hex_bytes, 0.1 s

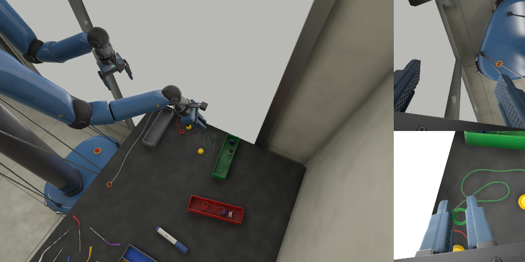R 17 886 568, 52 85 -2, -7 2 -100, 21. L -346 801 742, 7 100 -2, -84 5 -55, 94. Camera 1750, -1 86 52, 100 1 0

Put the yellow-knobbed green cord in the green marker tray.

89085F7057FD7FC81ADF5800800800800800800000
